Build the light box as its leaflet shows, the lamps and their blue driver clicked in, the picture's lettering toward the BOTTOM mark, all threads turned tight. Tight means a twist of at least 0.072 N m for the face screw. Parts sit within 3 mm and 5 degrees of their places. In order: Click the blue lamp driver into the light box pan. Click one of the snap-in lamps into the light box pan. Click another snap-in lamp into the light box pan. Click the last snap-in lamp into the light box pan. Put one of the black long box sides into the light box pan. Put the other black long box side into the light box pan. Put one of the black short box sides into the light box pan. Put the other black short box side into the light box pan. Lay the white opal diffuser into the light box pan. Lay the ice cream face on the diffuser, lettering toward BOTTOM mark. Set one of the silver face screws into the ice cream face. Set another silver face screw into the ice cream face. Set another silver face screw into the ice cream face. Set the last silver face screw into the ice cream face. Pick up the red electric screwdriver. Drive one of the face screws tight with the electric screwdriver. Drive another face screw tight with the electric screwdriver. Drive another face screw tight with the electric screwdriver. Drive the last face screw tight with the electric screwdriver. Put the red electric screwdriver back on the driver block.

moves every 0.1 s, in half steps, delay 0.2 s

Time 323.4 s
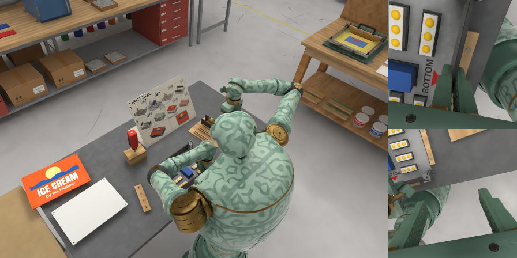C547 R557750499500600500571500570068e628704507 L528815459500600500570500429005e474752413

hold
hold
L499496498
L499474498
L500452500
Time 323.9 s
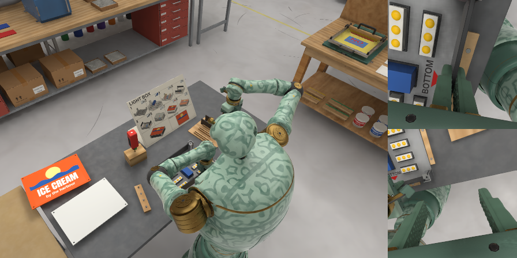C547 R557750499500600500571500570068e628704507 L528815459500600500570500429005e473752413

L499444498
L499446498
L500446500
L500446500
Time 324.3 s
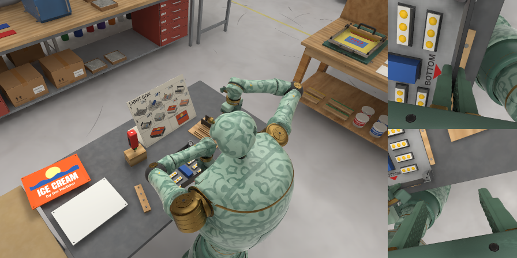C547 R557750499500600500571500570068e628704507 L528807459500600500570500429005e471748415

L500446500
L500446500
L500450500
L500470500
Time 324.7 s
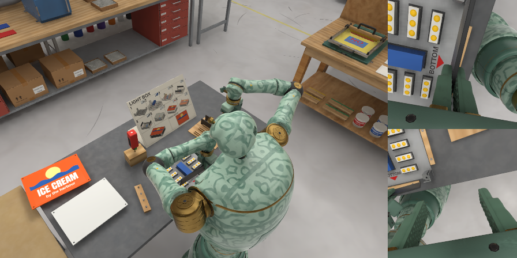C547 R557750499500600500571500570068e628704507 L528794459500600500570500429005e469738418

hold
hold
hold
B500498499
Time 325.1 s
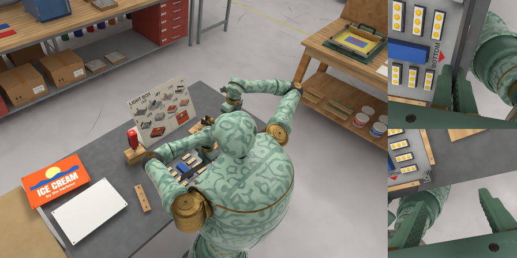C547 R557750499500600500571500570068e628704507 L528789459500600500570500429005e468735419

B501494497
L502498499 B502487494
B502480491
B503474488
B504467486
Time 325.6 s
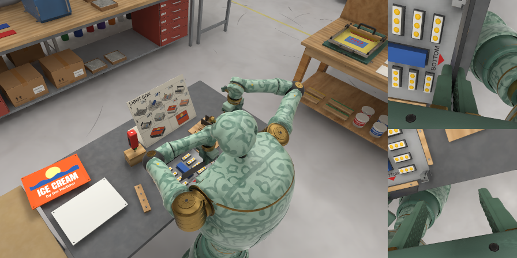C547 R559750501500600500572500570068e631704509 L530789461500600500569500428005e470735422

B504461483
B505457481
B505453479
B505450477
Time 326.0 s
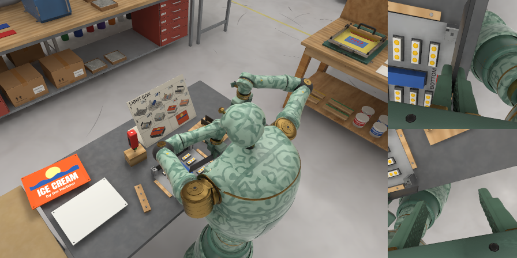C547 R573750512500600500575500567068e645704516 L542789473500600500566500425005e480735436

B506447476
B506446476
B506445476
B505446476
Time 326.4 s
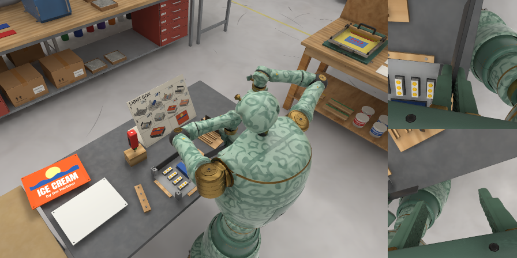C547 R595750526500600500579500562068e667704526 L561789490500600500561500421005e497735457

B505448477
B505450478
B505453479
B505458481
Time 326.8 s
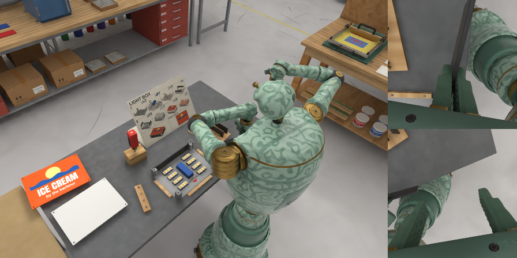C547 R620750541500600500583500556068e691704535 L584789507500600500556500417005e517735478

B505463483
B504469486
B503475489
B502481492
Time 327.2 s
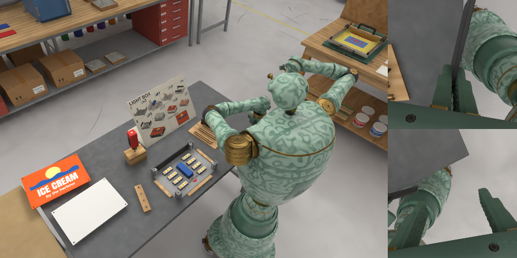C547 R640750552500600500586500551068e711704541 L602789520500600500551500414005e534735495

B501489495
hold
hold
hold
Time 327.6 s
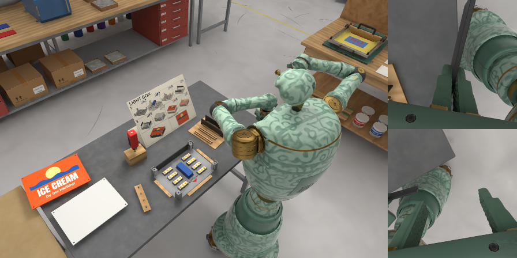C547 R650750556500600500587500549068e720704544 L611789525500600500548500413005e542735502

hold
hold
hold
hold
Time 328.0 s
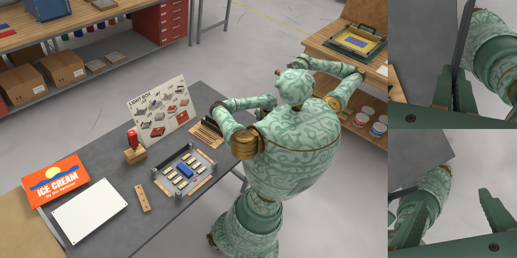C547 R650750556500600500587500549068e720704544 L611789525500600500548500412005e542735502

L465522491500490500500
L428548482500480500500
L410558478500476500500
L412556477500478500500
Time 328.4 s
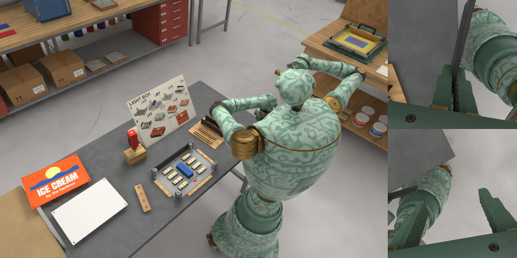C547 R650750556500600500587500549068e720704544 L609791524500600500551500414005e540736501

L414556476499478503500
L421554478499478503500
L449534486500486500500
L481510494500494500500
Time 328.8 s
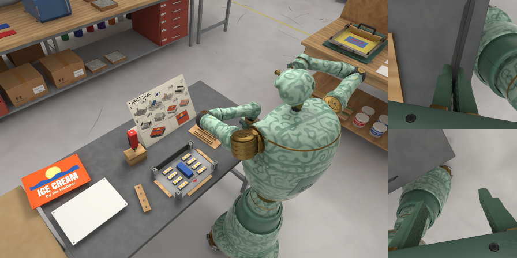C547 R650750556500600500587500549068e720704544 L590803520500600500564500424005e524743491

hold
L503498501
L501500502
L498506501
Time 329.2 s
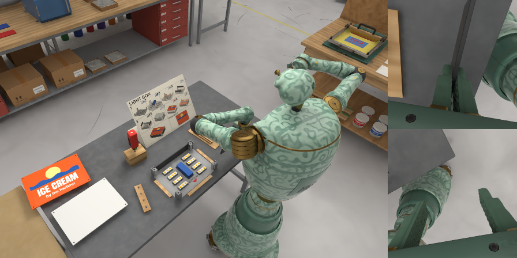C547 R650750556500600500587500549068e720704544 L583808518500600500570500428005e519746486

L499514498
L499518498
L500518500
L500516500
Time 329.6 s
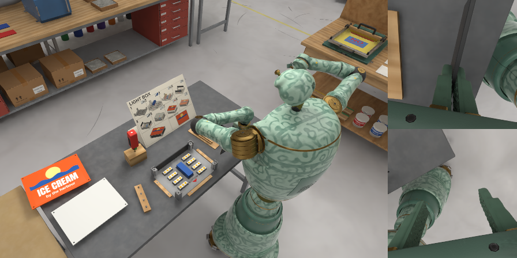C547 R650750556500600500587500549068e720704544 L583809518500600500570500428005e519747486

L501516497
L501518497e506518492
L500518500
L500518500
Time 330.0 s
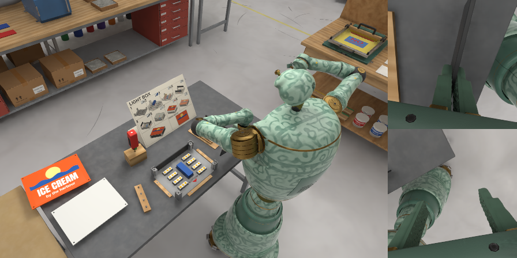C547 R650750556500600500587500549068e720704544 L583813518500600500570500428005e520749485

L499516498500500500510
L499512496500500500505
L499506498
hold
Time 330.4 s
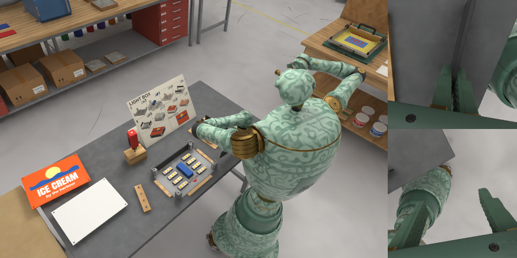C547 R650750555500600500587500549068e720704544 L583817518501600500570500428009e521752483

hold
hold
L500498500501500502491
hold
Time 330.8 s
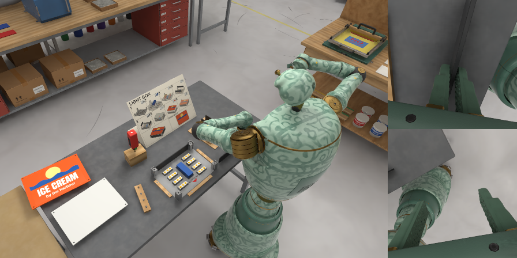C547 R650750556500600500587500549068e720704544 L583817518501600500570500428009e521753483

hold
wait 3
L500500500500500500512
hold
hold
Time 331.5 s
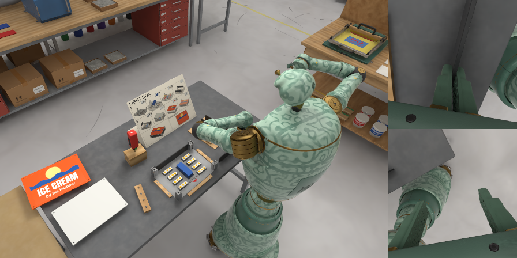C547 R650750556500600500587500549068e720704544 L583817518500600501570501428004e521752483

hold
L506498504
L518498515
L525498525
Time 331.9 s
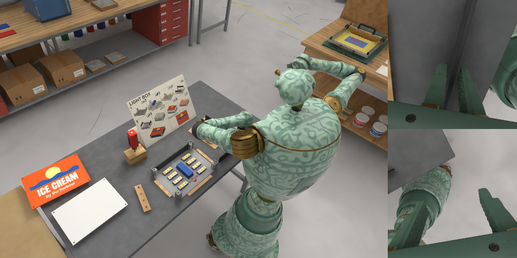C547 R650750556500600500587500549068e720704544 L583818518500600501570500428016e521753483

L528500526
L528500526
L528500526
L522498520500500500500
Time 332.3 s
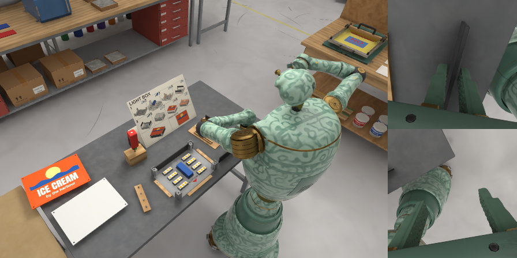C547 R650750556500600500587500549068e720704544 L588818523500600500570500428016e526752487

L511498509
hold
hold
L481500481
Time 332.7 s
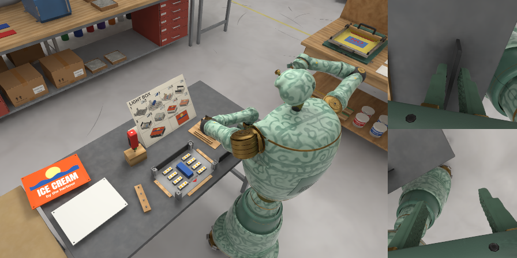C547 R650750556500600500587500549068e720704544 L592817527500600500570500428016e531752490

L463500466
L454498459
L455498456
L455500456
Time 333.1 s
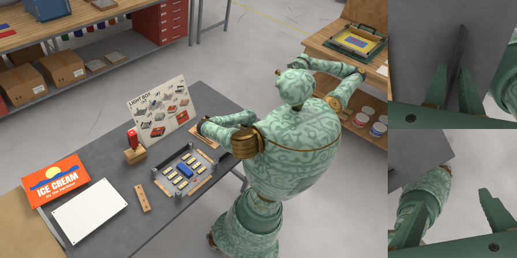C547 R650750556500600500587500549068e720704544 L587817522500600501570501428016e527752487

L456502458
L465500465
L474500473
L485500486
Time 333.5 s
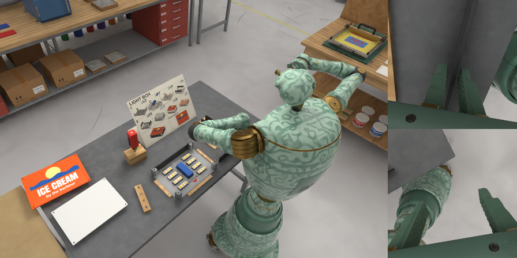C547 R650750556500600500587500549068e720704544 L578817514500600501570501428016e516752480

L496500495
hold
L500500500500500500484
hold
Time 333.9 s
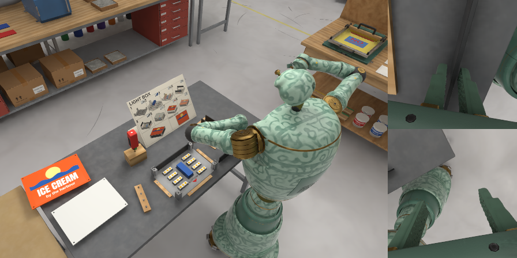C547 R650750556500600500587500549068e720704544 L575817511500600500570500428016e513751477

hold
hold
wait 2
L500466500
L500432500
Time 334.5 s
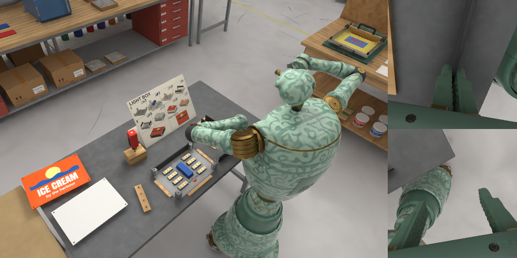C547 R650750556500600500587500549068e720704544 L575817511500600500570500428004e513751477

L500416500e486452520
L500416500497500499500
L500416500
L502420499
